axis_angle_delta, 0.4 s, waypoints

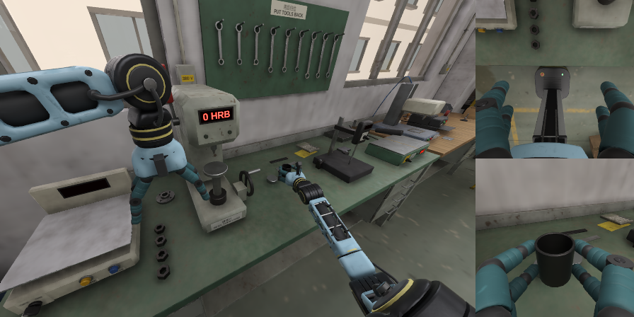R 608 -556 140, 92 -33 -21, -34 -94 1, 43, tips 19 -29 131, 19 30 131, -19 30 131, -19 -29 131. L 410 -29 359, 0 0 -100, 0 -100 0, 112, tips 19 66 131, 19 -66 131, -19 -66 131, -19 66 131. Camera 134 -43 602, 77 -39 -51, -45 -89 0

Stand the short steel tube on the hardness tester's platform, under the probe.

right position: -4.8 14.4 8.0; rotation: 0.02 0.01 1.00 15.3; gripper: 2.7; thumb: 0.0 0.5 -0.1; index: 0.0 -0.7 -0.1; middle: 0.0 -0.8 -0.1; ring: 0.0 0.8 -0.1
left position: 0.0 0.0 0.0; rotation: -0.58 -0.81 0.03 0.2
